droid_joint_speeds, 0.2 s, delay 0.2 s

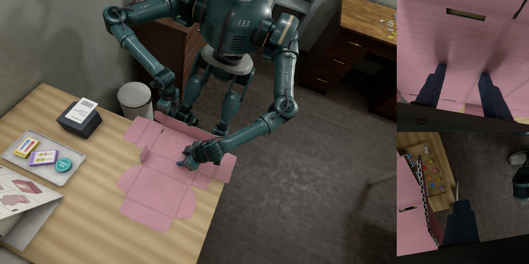R joints 89 34 -104 106 -93 69 -18, 419 -87 838, 0 12 -99, -100 -1 0, 0. L joints 75 23 -87 59 -74 62 -61, 584 60 818, 2 -52 -86, 100 2 1, 44. Torso joints 353. Base. Camera 900 179 1632, -49 -12 -86, -43 90 12

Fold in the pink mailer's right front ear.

[0.00, -0.01, 0.00, 0.01, -0.01, 0.00, 0.02, 1.00, 0.00, 0.00, 0.00, 0.00, 0.00, 0.00, 0.00, 0.60, 0.000, 0.000, 0.000, 0.00]
